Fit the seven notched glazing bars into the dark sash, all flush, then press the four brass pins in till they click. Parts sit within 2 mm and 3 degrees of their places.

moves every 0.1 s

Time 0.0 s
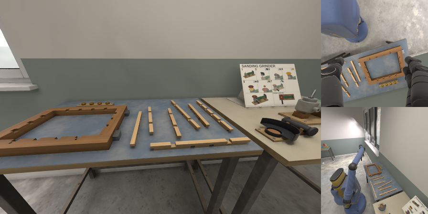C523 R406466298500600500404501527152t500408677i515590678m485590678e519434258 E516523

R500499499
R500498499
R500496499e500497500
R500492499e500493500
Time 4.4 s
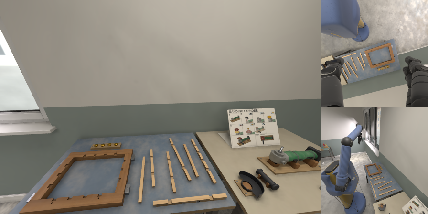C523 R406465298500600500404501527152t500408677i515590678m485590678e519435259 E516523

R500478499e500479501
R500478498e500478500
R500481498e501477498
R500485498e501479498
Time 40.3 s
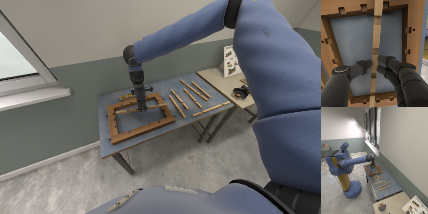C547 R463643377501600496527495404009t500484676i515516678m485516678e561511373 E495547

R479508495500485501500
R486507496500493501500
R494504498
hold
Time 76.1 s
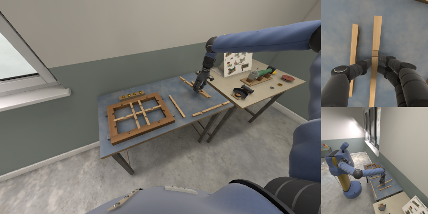C547 R577647434497600499416497445009t500484675i515516677m485515678e636523349 E495547

R460478474500487500500e491485502
R454489470499483500500e487489506
R452496469499481500500
R451498469499480500500
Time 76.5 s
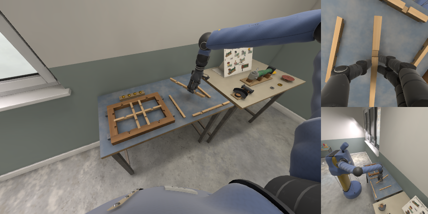C547 R559641423498600498431497428009t500484675i515516677m485515678e632517350 E495547

R451499468499479500500
R451498468500478501500e480494511
R451498468500478501500
R452498469499478500500
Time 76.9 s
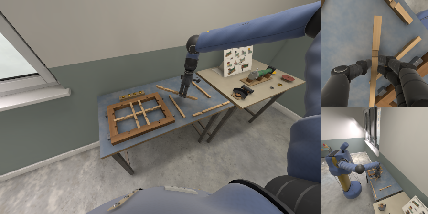C547 R540641410499600497456497410009t500484675i515516677m485515678e624513355 E495547

R452499468499477500500
R451499468499477501500e471495514
R452499469499478501500e470493513
R452498469500478500500
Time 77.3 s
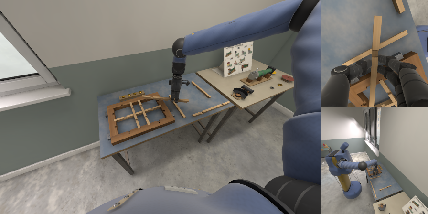C547 R522641398500600496484496401009t500484675i515516677m485515678e611510360 E495547

R452499469500478500500
R452499468499479501500
R452499468499480501500e462496512
R452499468499481500500e458495512
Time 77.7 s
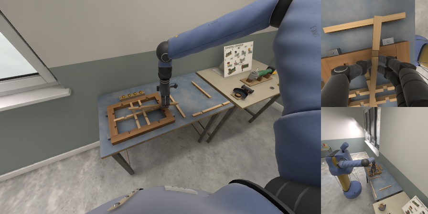C547 R500642383501600496519496402009t500484675i515516677m485515678e595508366 E495547

R453500470500483500500e458497511
R458504472500486501500e463502510
R466507478499490501500
R478508485499494501500
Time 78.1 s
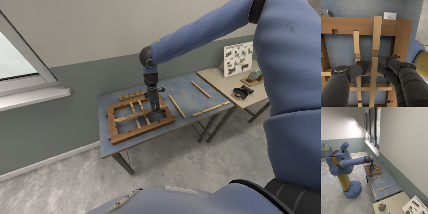C547 R483644372502600496539495408009t500484675i515516677m485515678e578507370 E495547

R487507491
R494503495
hold
hold
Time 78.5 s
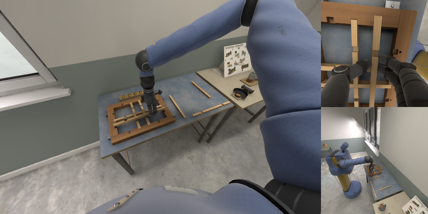C547 R480646370502600496541495409009t500484675i515516677m485515678e575509371 E495547

hold
R499504500
R499509500
R499510499
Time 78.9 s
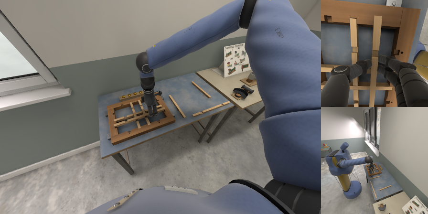C547 R480648370502600496541495409009t500484675i515516677m485515678e574511372 E495547

R499506499t500526487m500475488
R499503499
R500502499
R501501499
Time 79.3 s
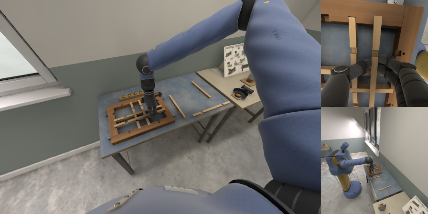C547 R480650370502600496541495409009t500483675i515516677m485515678e574512373 E495547

R501501498
R501502498
R500504497
R500504498
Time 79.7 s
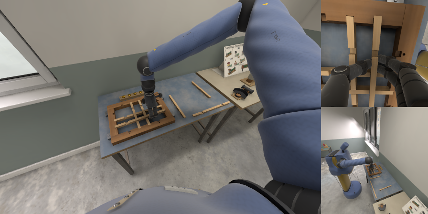C547 R480652369502600496541495409009t500483675i515515677m485515678e575513373 E495547

R499504498
R499502499
R499500500
R498501501
